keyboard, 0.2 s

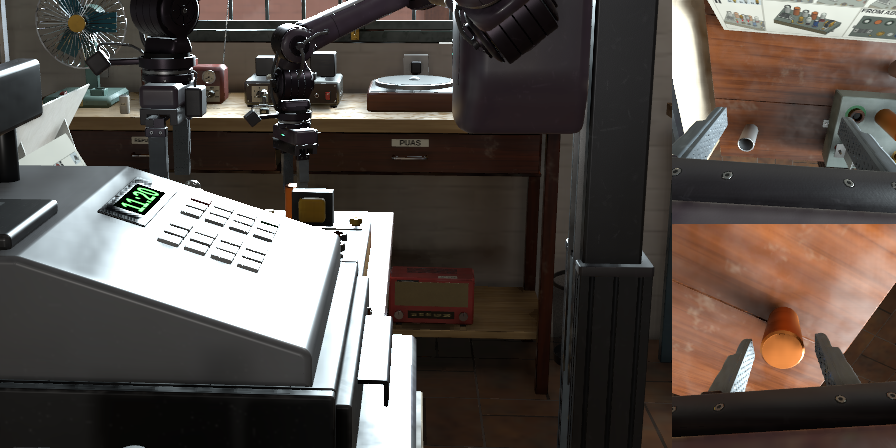R -83 487 2131, 1 100 -1, -44 1 90, 59. L -211 297 1370, 0 100 0, 9 0 100, 110. Base. Camera 561, 0 26 97, 100 0 0

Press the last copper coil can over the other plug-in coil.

R> f15
